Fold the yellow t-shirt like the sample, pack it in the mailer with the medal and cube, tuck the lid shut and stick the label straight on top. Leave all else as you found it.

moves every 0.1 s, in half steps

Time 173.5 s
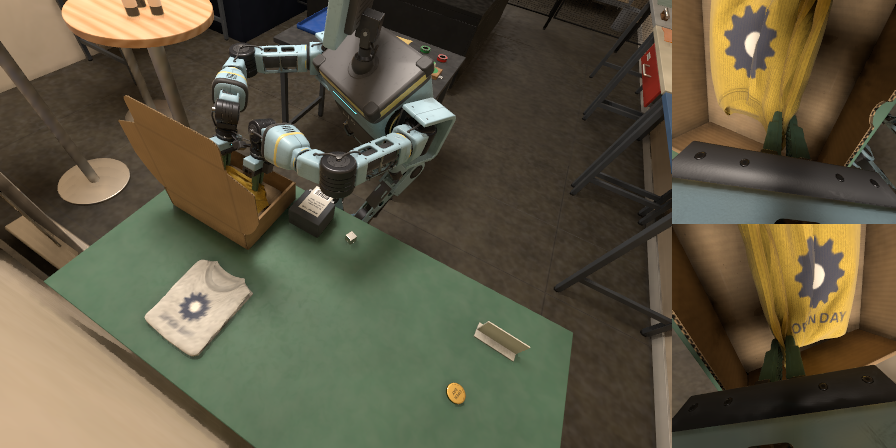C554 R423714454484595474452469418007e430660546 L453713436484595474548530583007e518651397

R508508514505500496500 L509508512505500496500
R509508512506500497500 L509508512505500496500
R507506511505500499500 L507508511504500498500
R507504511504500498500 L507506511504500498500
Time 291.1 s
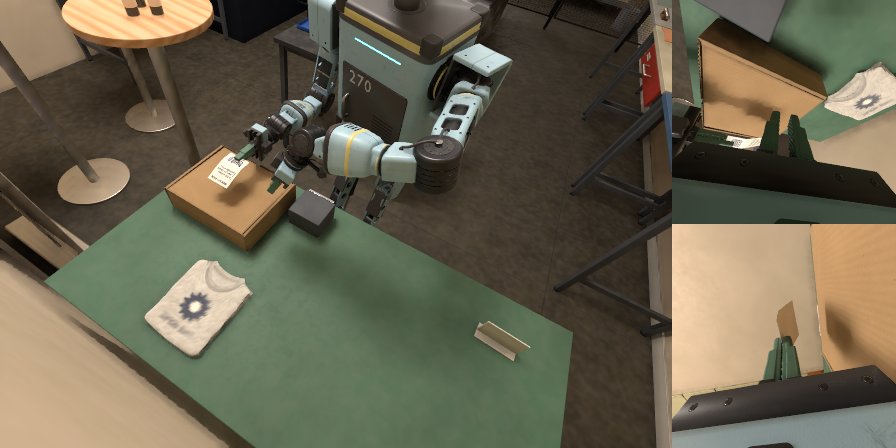C554 R441682436448500414500600500000e505694550 L471677406450587501478489403013e566611371

B509491500
B504496500
hold
hold
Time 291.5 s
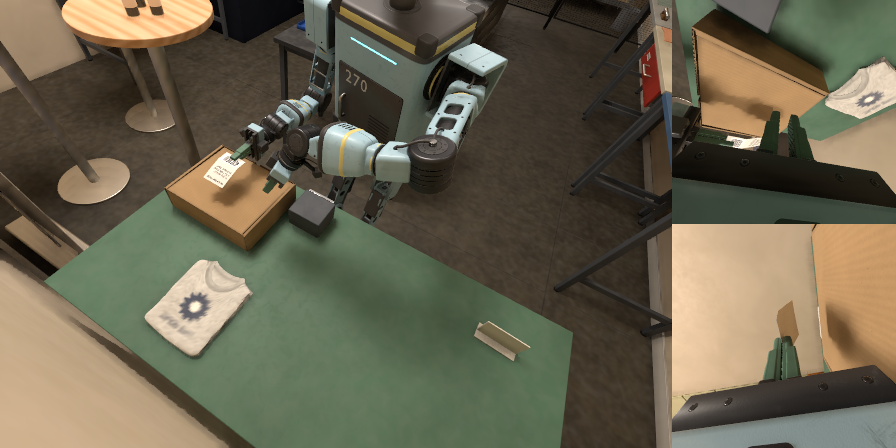C554 R438682436448500414500600500000e502694550 L468676406450586501478489403013e562611371

R503502499504500498500 L494504503500500500503
R499508497507500495500 L482512508500500500496
R498510496511500493500 L473516510
R499510497514500492500 L471516511
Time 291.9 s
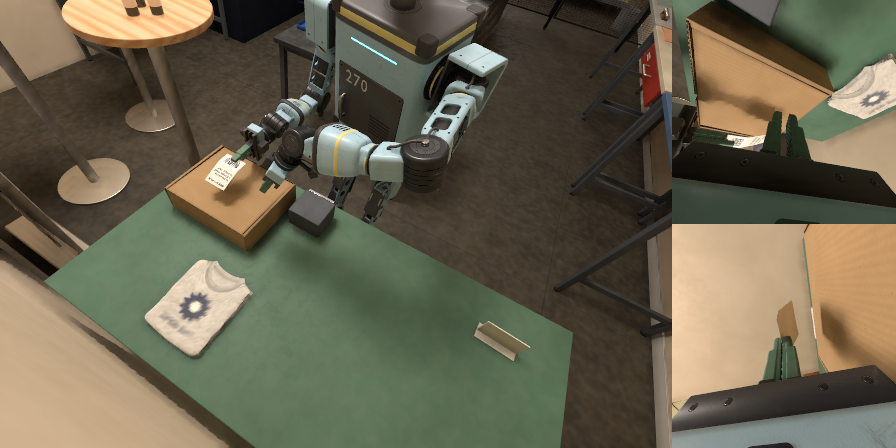C554 R438684435448507415504600506000e500694550 L464679407450587501478489403008e559612372

R503510499517500491500 L470518512
R504514498517500491500 L468520516
R502514497517500491500 L466522515
R500512496515500490500 L464520514497500501492
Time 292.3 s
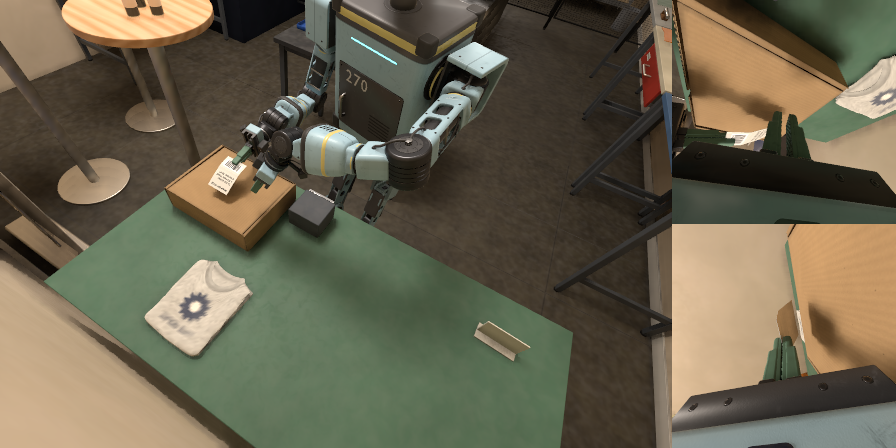C554 R439686435449521416511598518000e497693549 L457683410450587501478489403008e553616376

R501512498515500490500 L467520513
R503512499515500490500 L472518512500500500500
R501508498513500494500 L476514509
R501506498510500494500 L479510508
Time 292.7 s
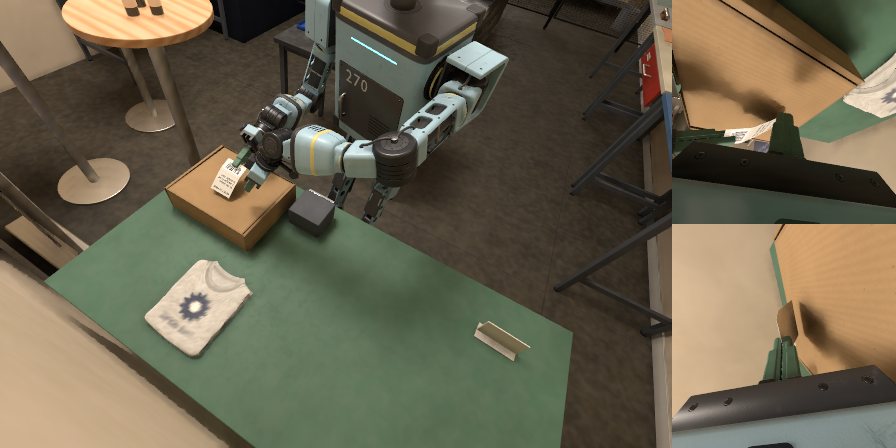C554 R439689434451533419517595528000e493693547 L451687413450587501478488403000e547619381

L490508506
R501502498
hold
hold
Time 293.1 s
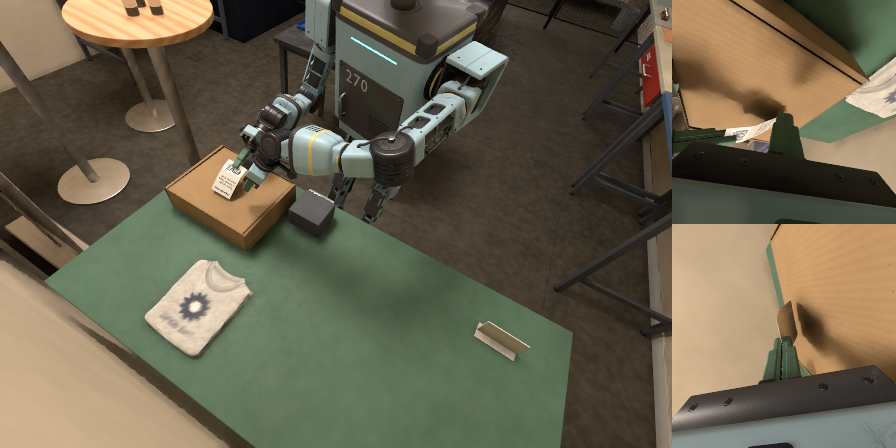C554 R439689434451534420518594529000e493693546 L450688413450587501478488403000e545620382

hold
R498504503500498500500 L498500499
R500508504e490496513
R500510504
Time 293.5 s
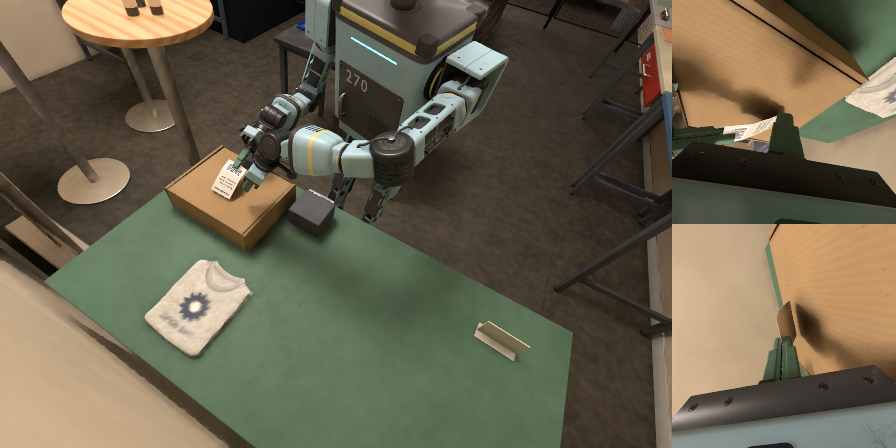C554 R439690435452534419517594529000e492692548 L450688413450586501478488403000e545620382

R501510503
R501510503
R501510503
R501510505
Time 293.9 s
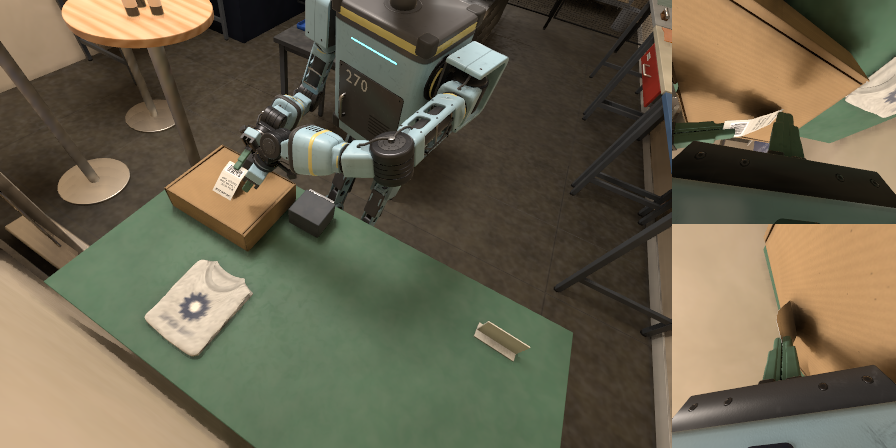C554 R439692435452534419517594529000e492692549 L450688413450586501478488403000e545620382

R503510506
R503510506
R504510505
R502510504
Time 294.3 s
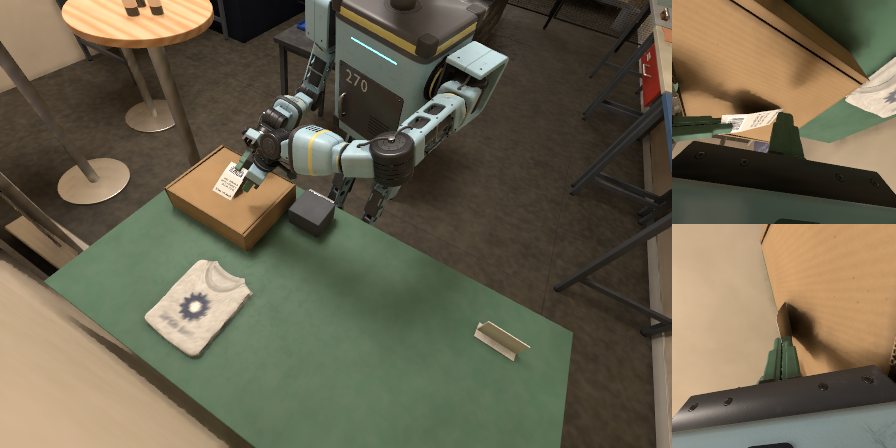C554 R440694437452534419517594529000e494692550 L450688413450586501478488403000e545620382

R502510504
R502510504
R504512505
R502510504
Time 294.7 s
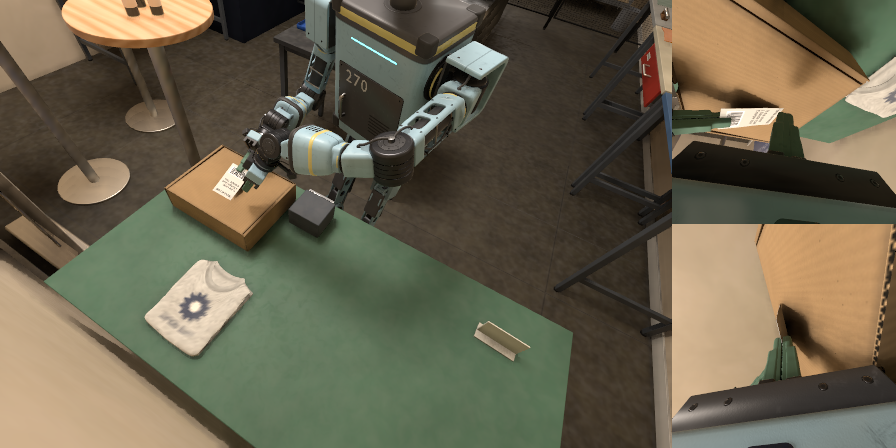C554 R441696437452534419517594529000e495692551 L450688413450586501478488403000e545620382

R502510504
R501510503
R501510503
R501510503
